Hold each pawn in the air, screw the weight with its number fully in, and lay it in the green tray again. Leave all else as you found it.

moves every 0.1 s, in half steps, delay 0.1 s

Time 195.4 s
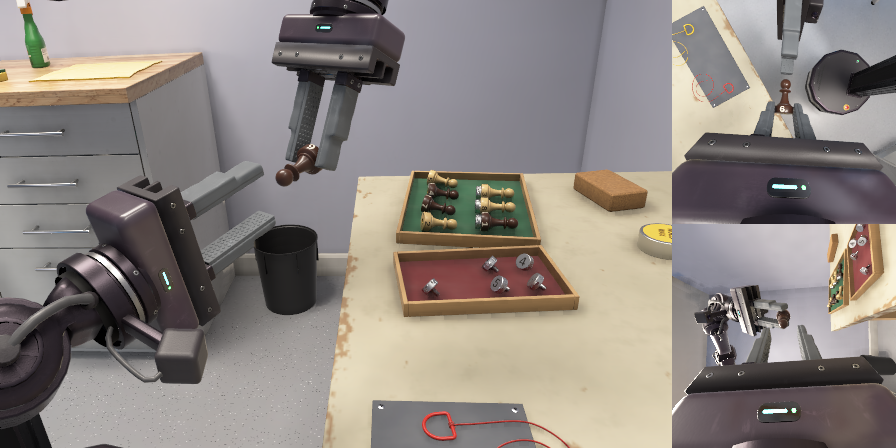C525 R482540356561485578509599512037e361538295 L491539368472589464421500561025e467444453

hold
hold
R498500500
hold
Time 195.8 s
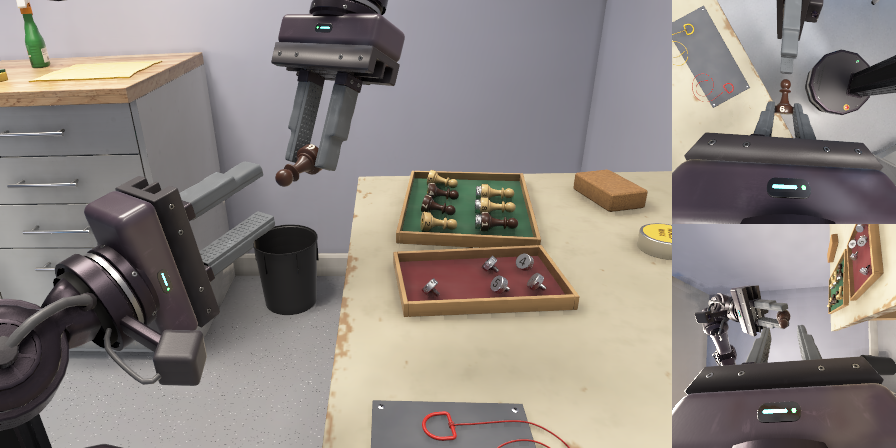C525 R482540356561485578509599512037e361538295 L491539368472589464421500561025e467444453

hold
R510494515500498498500
R523490531
R529488542
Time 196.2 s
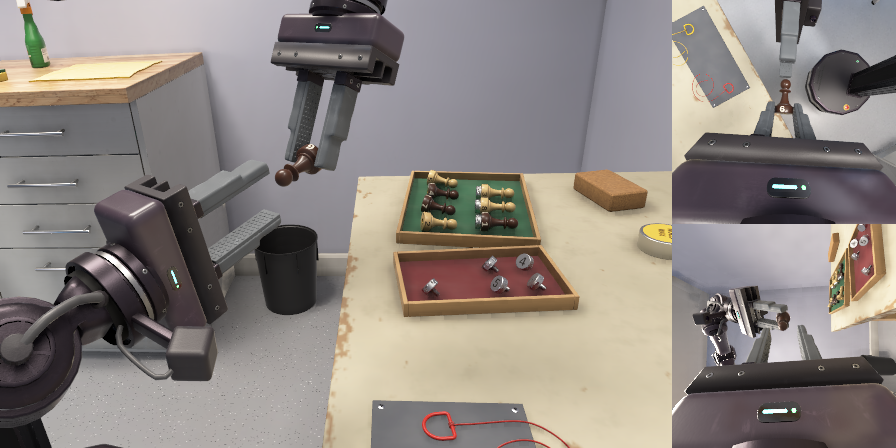C525 R484539358560484578510599513037e362538296 L491538368473589464421501561025e467444453

R531488544
R528490539
R522492533
R512494521
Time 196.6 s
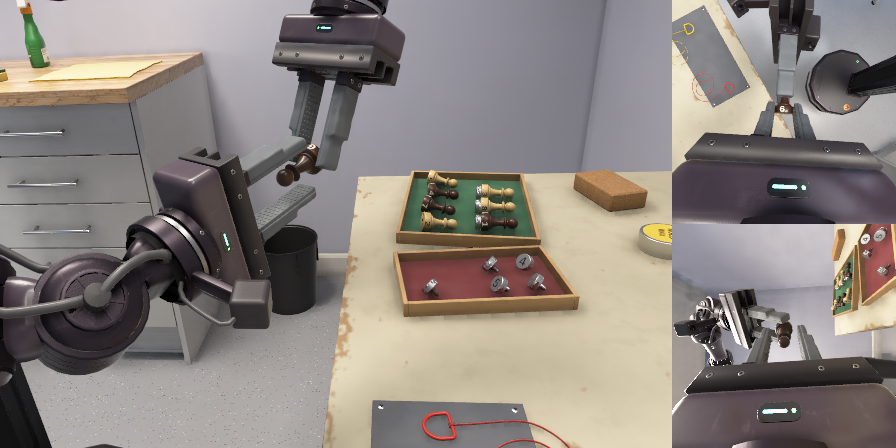C525 R491538367560484579510599512037e370537301 L492539368472589464421500561025e467444454

R503496508500500498462
R500498502
hold
hold
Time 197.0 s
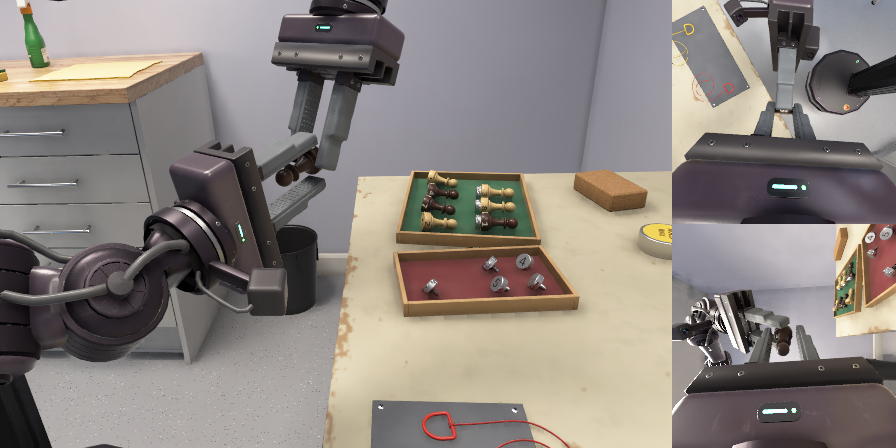C525 R492537369560483579511599513027e373537303 L491539368472589464421500561025e467444453

hold
R496498500
L496496500500500500512
hold
L498498502
L498498502
hold
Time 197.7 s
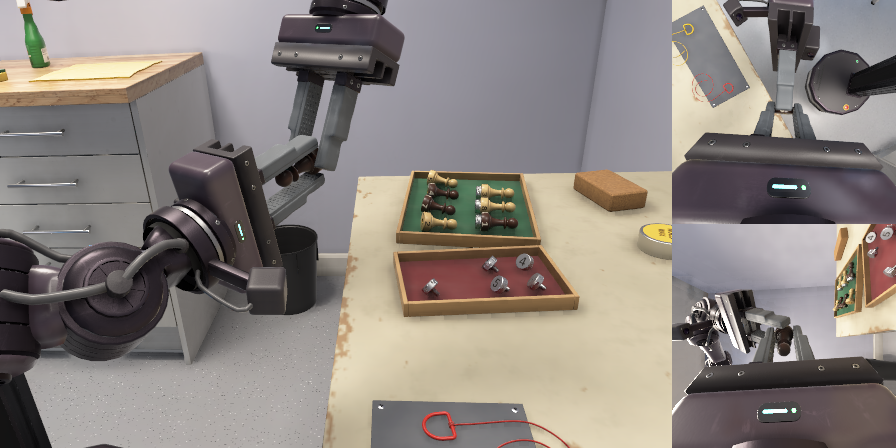C525 R492537369560484579510599513026e373537303 L491539368472589464421500561029e467444453

hold
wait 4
R498496502
L496500500
hold
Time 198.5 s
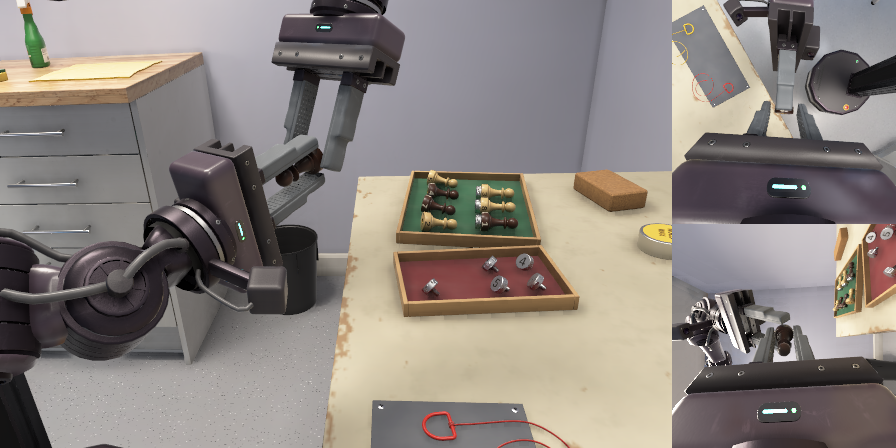C525 R492537369560484579510599513026e373537303 L491539368472589464421500561037e467444453

L496498502
hold
R496498502 L500496504
L512492520
L524490535500498500500
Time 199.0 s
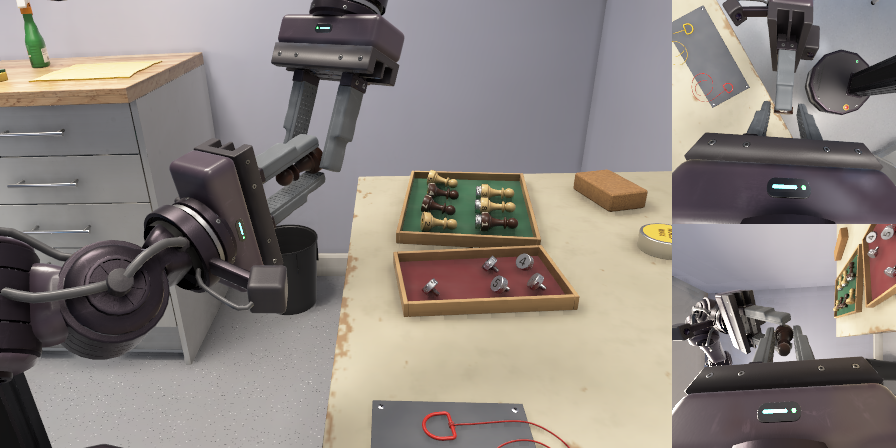C525 R492537369560484579511599513026e373537303 L492539369472589464421500561037e467444454

L528500535500486500500
R496498500498500500500 L531516530502468500491
R496498498493502493500 L533538524504444498500
R494500497486504482500 L536556520504426498500
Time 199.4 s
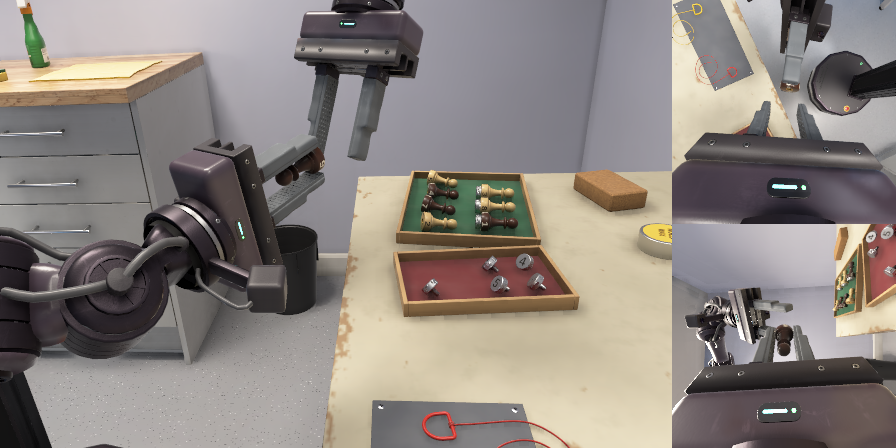C525 R492537370560484579510599512026e373537303 L498539376477589461414500551037e466446459

R493500495472508461500 L536564520502420498500
R489500491456510443500 L536564520502418498500
R487500488449512434500 L536564520504416498500
R487500486450514432500 L538564519504418496500e522542501
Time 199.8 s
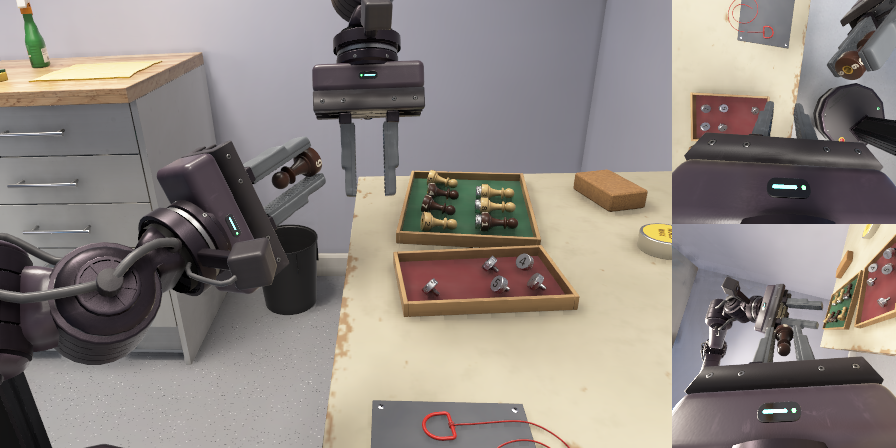C525 R491537368560484579538592490026e372534300 L507553380502590457400499494028e466457467

R489500489450514432500 L538564521504418496500
R489500489448514431500 L536560520504420498500
R489500489448514431500 L528548517502436498500
R487500488448514431500 L519534512502454498500
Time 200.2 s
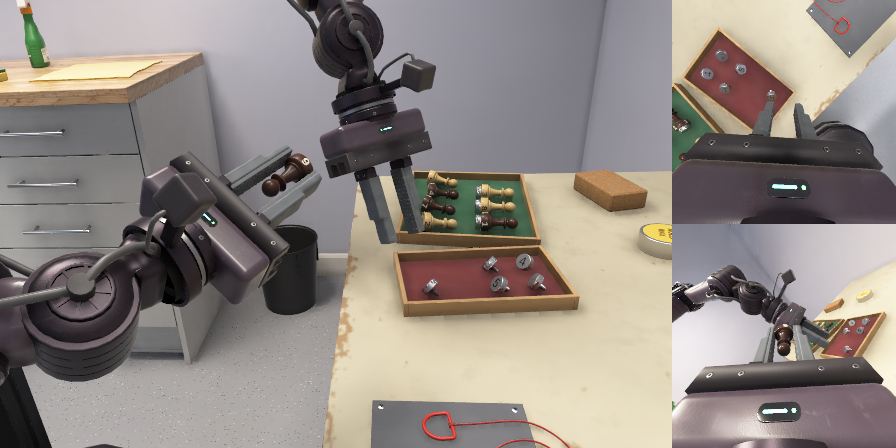C525 R489538366560484579573550454026e372529294 L516568384526591469422501437028e472469467

R487500490448514431500 L509514507502476498500
R487500488450514432500 L500502502
R487500488450512432500
R489500491448512431500
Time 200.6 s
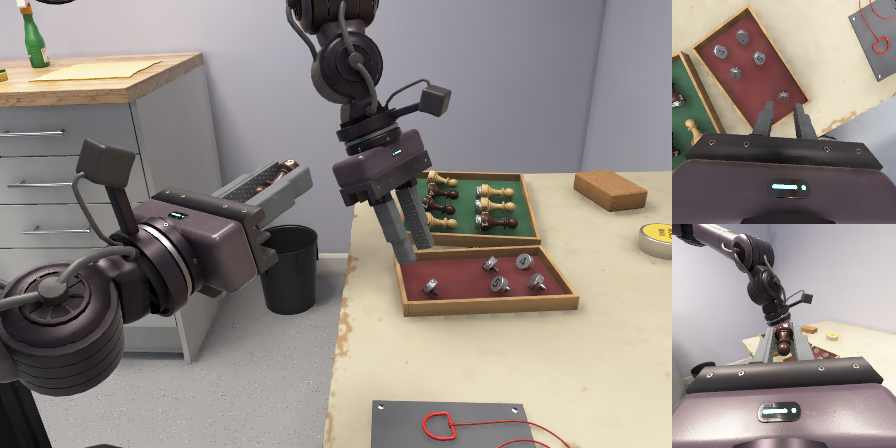C525 R487538363560484578577486438026e371524290 L519573386533591477438502422028e475473465

R489502489448514431500
R489502489449514434500
R491500491460510445500
R493498495470508460500
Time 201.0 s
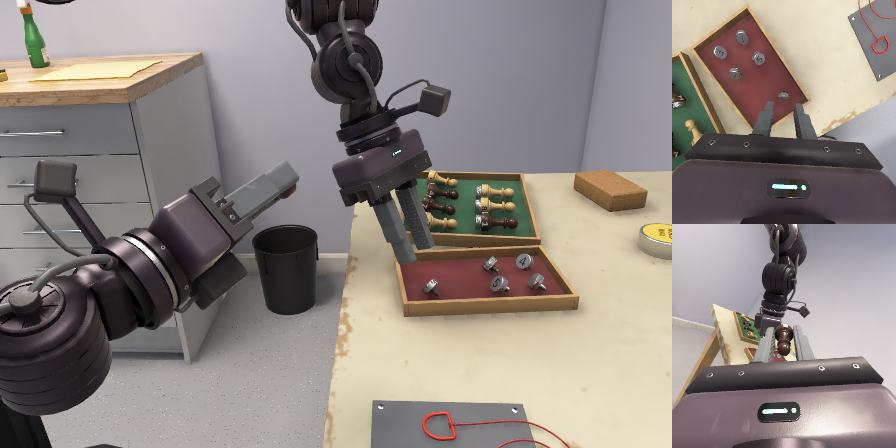C525 R486539360560484579549429449026e372519288 L519573386533591476437502422028e475473465

R494498499484504480500e510488499
hold
hold
hold
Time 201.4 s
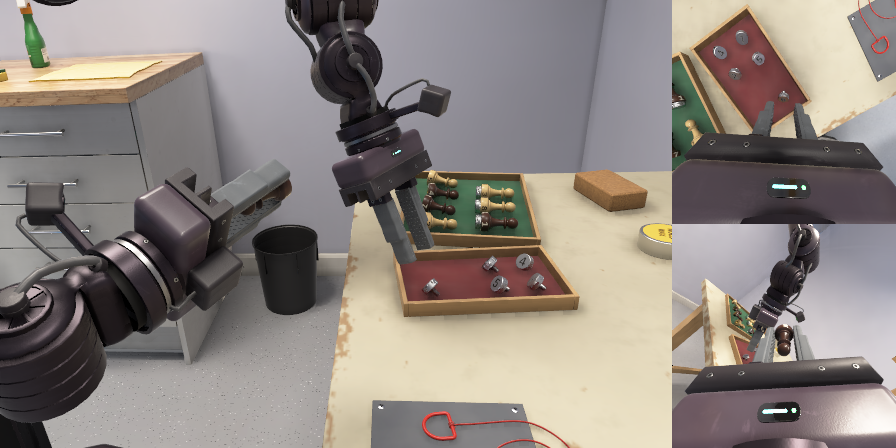C525 R485539360559484579532415459026e374516287 L519573385533591476437502422028e475473465

R496498500
hold
L498496504
L497496506
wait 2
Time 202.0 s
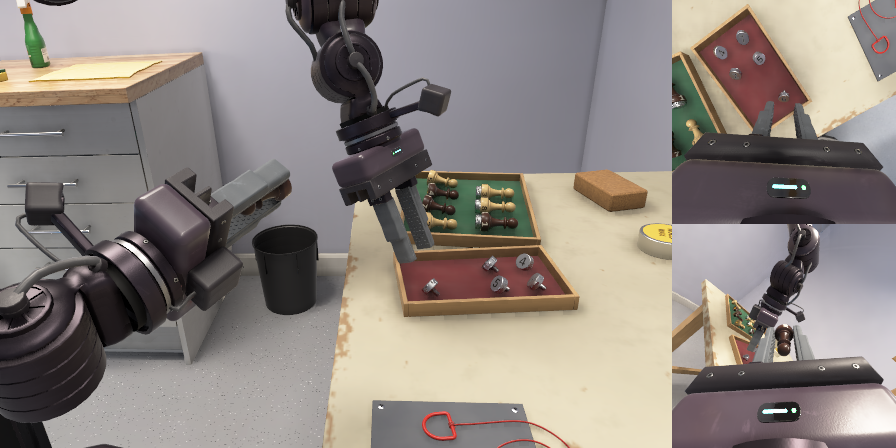C525 R485539360559484579533415458026e374516287 L519572386533591476437502422028e475474465

hold
L504514496500498500500
L511532491
L513540489
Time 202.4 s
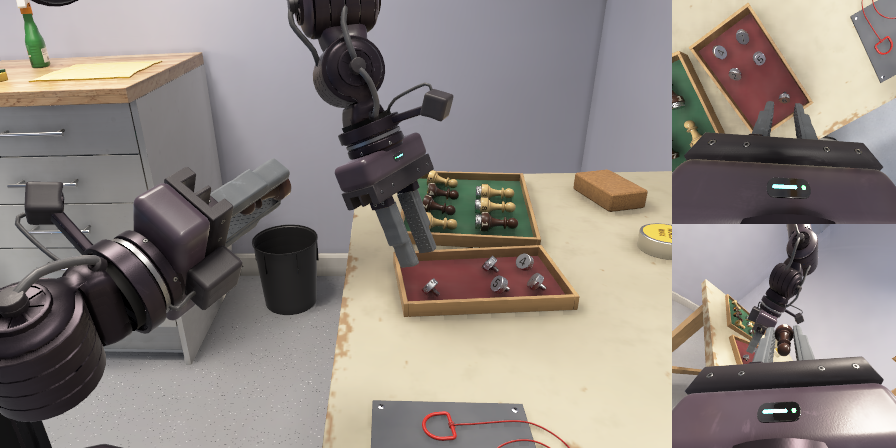C525 R485539360559484579533415458026e374516287 L520575385533592477438502422028e475473464

L511538489498500498500
L507524493
L502510496500500500471
hold
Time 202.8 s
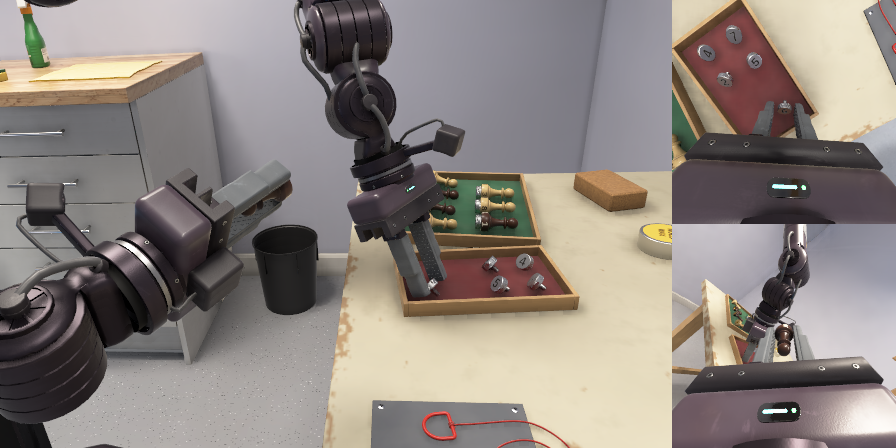C525 R485539360559484579533415458026e374516287 L523582383533591477438503422028e480472457

hold
hold
hold
hold
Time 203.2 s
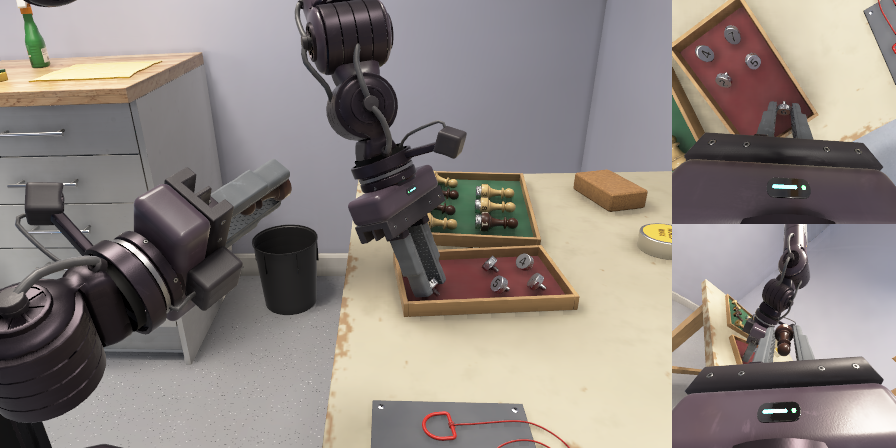C525 R485539360559484579533415458026e374516287 L523583383533591477438502422019e480472455

hold
hold
L496474502
L496454502498502500500
L492454499496510500500e481518542
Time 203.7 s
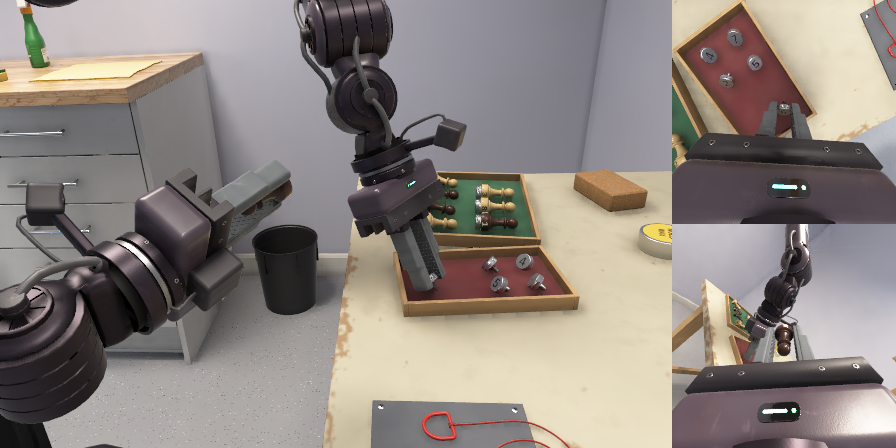C525 R485539360559484579533415458026e374516287 L523579383533591476438502422018e479472457

L488466501494518499500e478534548
L488470501492522499500e477534544
L484472498494522499500e480520532
L482472496494522499500e484492520
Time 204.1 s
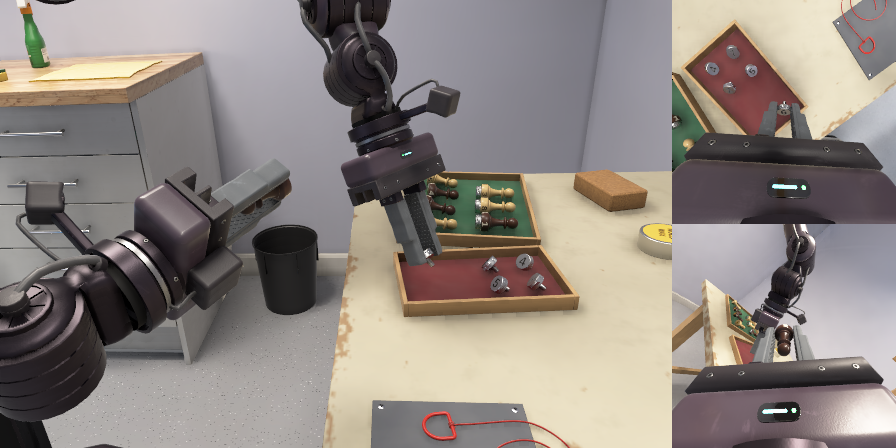C525 R485539360559484579533415458026e374516287 L521572383529590467428499431018e474478468

L475462493488536499500e481434504
L464446494482556498500e469412506
L458436495478568497500e464432512
L455430491474574499500
